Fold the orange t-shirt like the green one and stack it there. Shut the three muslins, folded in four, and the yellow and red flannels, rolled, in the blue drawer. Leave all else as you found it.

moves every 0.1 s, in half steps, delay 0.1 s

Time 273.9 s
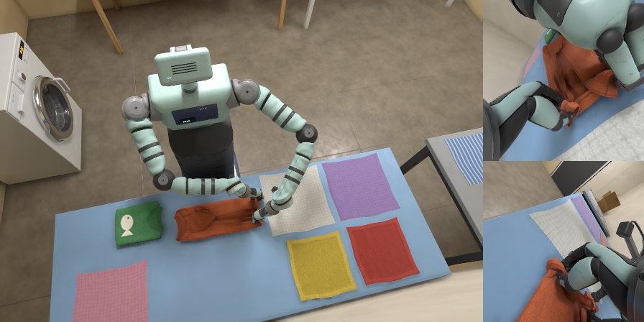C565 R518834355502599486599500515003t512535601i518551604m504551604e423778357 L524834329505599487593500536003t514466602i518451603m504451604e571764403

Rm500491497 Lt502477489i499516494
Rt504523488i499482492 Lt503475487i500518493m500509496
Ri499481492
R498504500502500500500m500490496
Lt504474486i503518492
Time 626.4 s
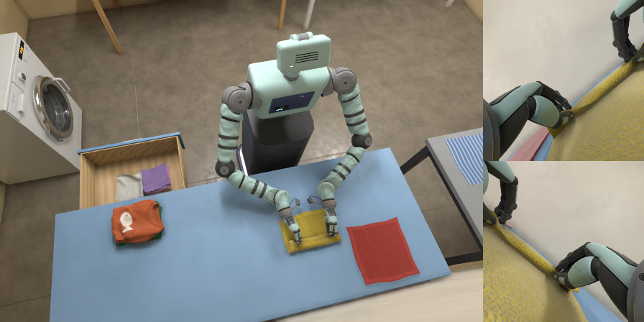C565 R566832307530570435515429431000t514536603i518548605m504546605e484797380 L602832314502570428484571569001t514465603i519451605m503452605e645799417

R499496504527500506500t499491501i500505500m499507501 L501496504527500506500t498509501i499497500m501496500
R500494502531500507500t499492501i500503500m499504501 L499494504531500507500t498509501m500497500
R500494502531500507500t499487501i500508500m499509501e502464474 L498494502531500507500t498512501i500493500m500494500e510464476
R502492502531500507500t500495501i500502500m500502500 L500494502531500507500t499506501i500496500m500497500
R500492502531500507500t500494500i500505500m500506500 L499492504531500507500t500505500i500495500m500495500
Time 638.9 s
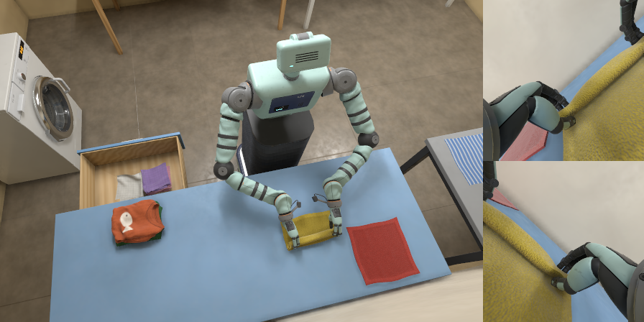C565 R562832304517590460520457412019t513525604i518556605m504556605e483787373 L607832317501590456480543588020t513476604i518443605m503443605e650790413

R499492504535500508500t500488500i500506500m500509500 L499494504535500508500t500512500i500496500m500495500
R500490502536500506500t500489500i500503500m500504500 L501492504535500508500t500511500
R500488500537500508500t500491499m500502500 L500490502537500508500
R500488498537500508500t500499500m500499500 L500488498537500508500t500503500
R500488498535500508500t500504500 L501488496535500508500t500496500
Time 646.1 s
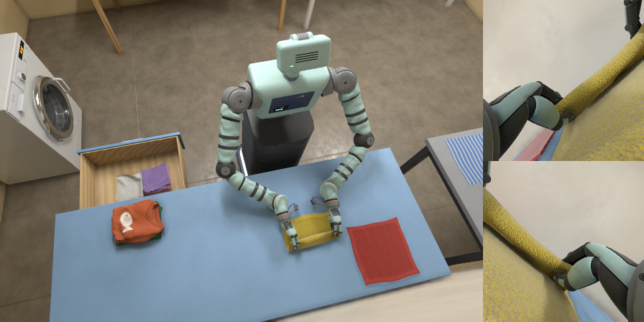C565 R563832300525567430515426435008t514531604i518551605m504552605e485795378 L609832314508567426485574565001t514467603i518453606m503454604e646798417

Rt499490501i500506500
Rt500496500i500502500
Rt500497500
hold
R498496502
R492494500
R486494499t500497501
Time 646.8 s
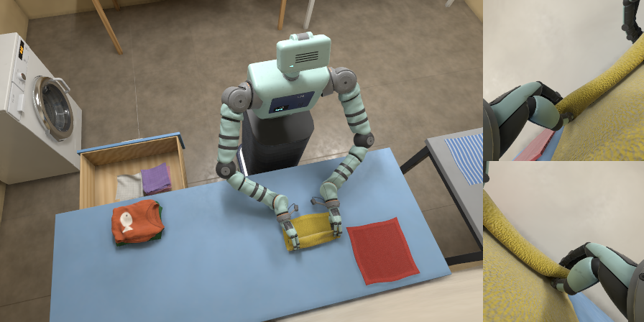C565 R562831300525567430515426435019t513524604i518556605m504556605e484794377 L609832314508567426485574565001t514467603i518453606m503454604e646798417

R476494497
R468494495
R466496494t499499500
R464496494i500501500
R466492496502500500500
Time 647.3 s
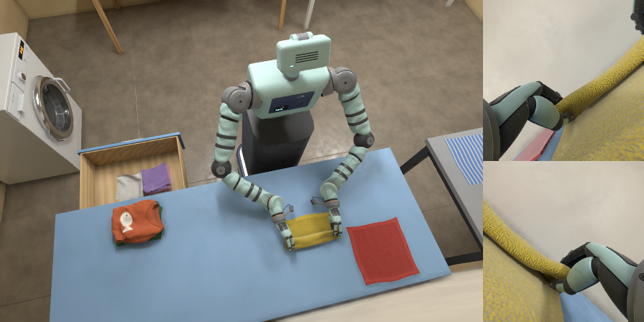C565 R555831298525567430515426435021t513522605i518556605m504556605e478793378 L608832314508567426485574565001t514467603i518453606m503454604e646798417

R470488497506500499500t499497500i500503500m500503500e473478494
R478478499516498500500t499498500
R487470503524496501500t500499500
R495470505528496502500t500498500i500502500m500503500
R501472506528496502500i500502500
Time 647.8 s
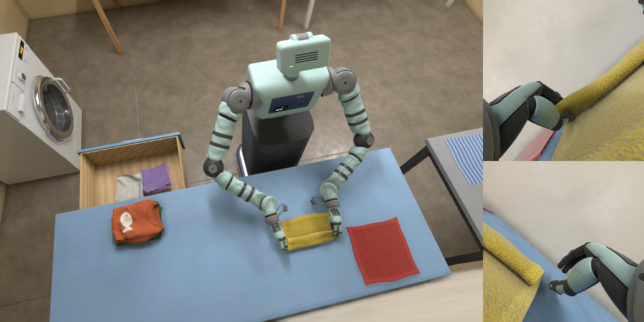C565 R549826298526576440516436425026t512520605i518558605m504559605e470784375 L608832313508567426485574565001t514467603i518453606m503454604e646798417

R509474506528496502500t500497500i500503500m500503500
R515476507528498504500t500499500i500502500m500501500
R517480508522500503500t500498500i500502500m500502500
R515486507516500502500 L502498502
R507492504510500502500i500501500
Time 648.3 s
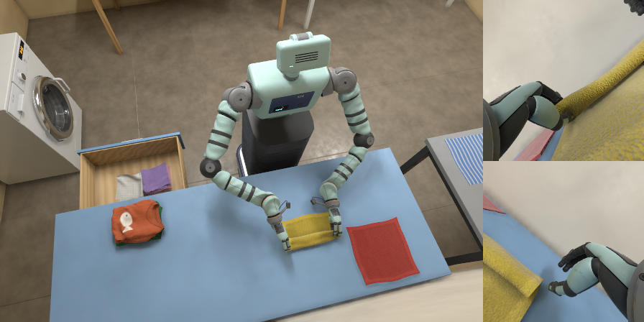C565 R552822300525588460519455413032t512517605i518562605m504562605e471775370 L608832313508567426485574565001t514467603i518453606m503454604e646798417

hold
hold
hold
L500496500
L500494500t500493498i499507497m500501499
L502492500t499502501i499498499m500495501
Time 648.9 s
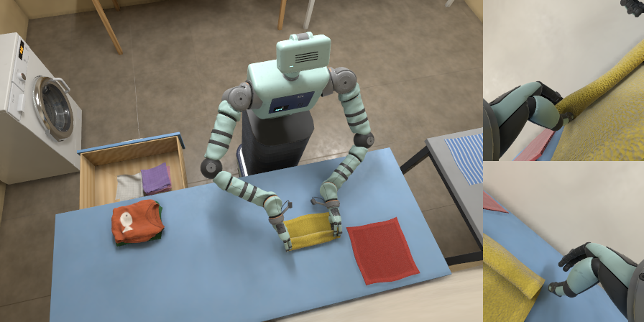C565 R552821301524590463520458411033t512517605i518562605m504562605e471774369 L608832313508567426485574565001t514467603i518453606m503454604e646797417

Lt499509502i499493500m500491501
L500494500t499511502i500492500m500491501
Lt499510501i500493500m500494500
Lt500504500i500497500
Lt500502500
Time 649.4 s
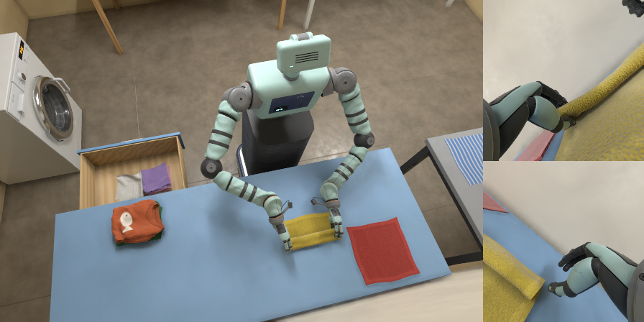C565 R552821300524590463520458411033t512517605i518562605m504562605e471774369 L609831313508567426485574565019t513476604i518444606m503444605e646797417

L502498502
R502496509502498500500 L509496504t500502500
R503496515506498501500 L519494506
R504496519508500502500e501486494 L529494509
R504496526510500502500 L537494510
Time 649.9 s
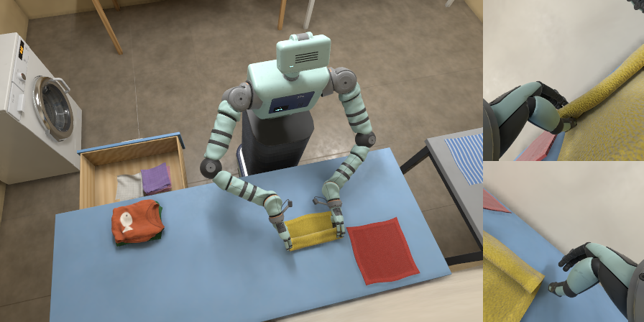C565 R552821303524591466520461410033t512517605i518562605m504563605e471772369 L612831314508567426485574565021t513477604i518444606m503444605e649797418

R505496530511500505500 L540494511
R507496530511500507500 L538492513502500500500t500502501i500498500m500499500
R505496530513502507500 L527482516510500502500t500501500
R507496530515502506500 L514470518519500504500t500502500i500497500m500497500e535464500
R506496528515500506500 L504468519527500506500
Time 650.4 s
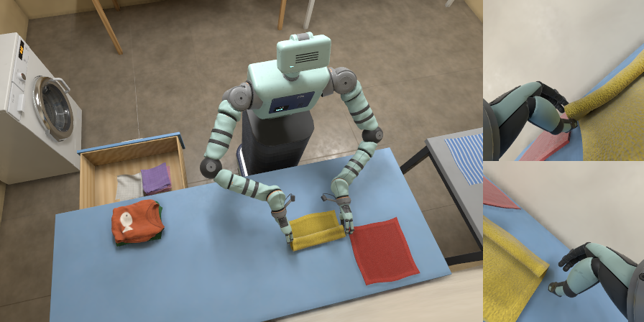C565 R554821311519596477521473406033t512517605i518562605m504563605e472769368 L621828318506572431484569571024t513479604i518442606m503443605e658792422

R504496526513500507500 L495474523531500507500t500502500
R505498524511500507500 L484478525531500507500t500502500i500498500m500498500
R505500522509500504500 L476482525531500507500t500502500m500498500
R504502517507500504500 L472486522529500507500t500502500i500498500m500498500
R505502515507500504500 L470490524529500507500t500502500i500498500m500498500e497474477
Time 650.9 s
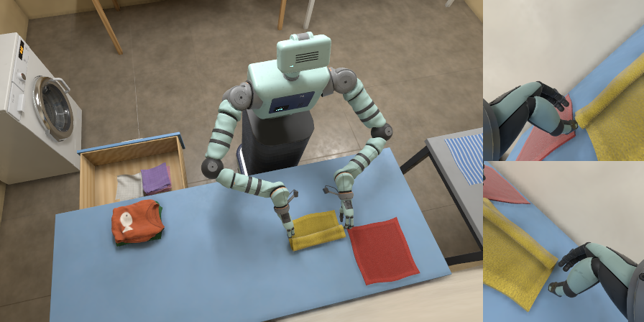C565 R555822317514598487522484404033t512517605i518562605m504563605e473768367 L616823324501589455480545587029t512482604i518440606m503439605e662784419

R505502515507500504500 L466490523527500506500t500502500e493474476
R504502517507500504500 L466492523527500506500
R504504517507502504500 L466498525528500504500
R505506515507502504500 L466502525528500504500
R505506513507500504500 L466506521528500504500
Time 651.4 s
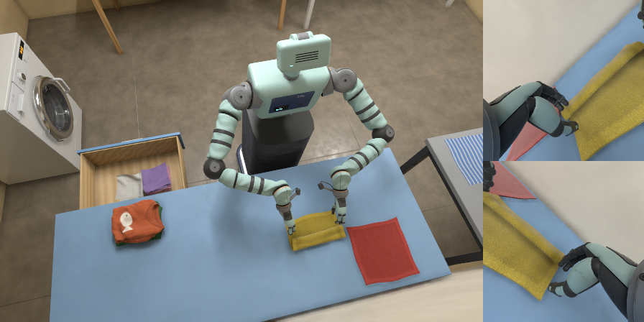C565 R557824321510599494522492403033t512517605i518562605m504563605e476768366 L607823332496598479478520596033t512483604i518438606m503438605e659779413

R505508513507500504500 L471510518526500504500
R504506511505500503500 L476510515518500502500
R502504509 L483506512512500503500
L490502508
L497498503502500500500
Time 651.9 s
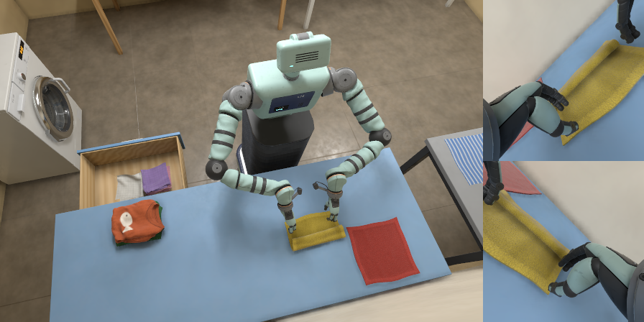C565 R557826323508600498522496403033t512517605i518562605m504563605e477768366 L601826335494600494478504597033t512483604i518438606m503438605e656779410

hold
hold
R508500500502500500500t500498500i500501500m500501500 L509502498t500502500i500498500m500498500
R517506498 L517506496
R522516495502500500500 L522516493502500500500
